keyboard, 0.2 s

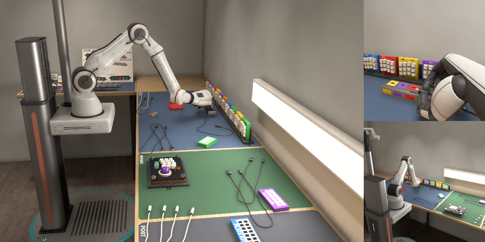R 156 623 1971, 24 71 66, 91 -41 11, 0, tips 24 51 154, 27 75 154, 9 62 94, -14 59 84, -31 57 76. Base. Camera 659, 0 35 94, 100 -1 0

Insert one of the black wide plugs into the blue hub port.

> a1 r4 s1 thumb 1 1 0 index 0 -1 0 middle 0 0 -3 ring 0 1 -2 little -1 1 -1
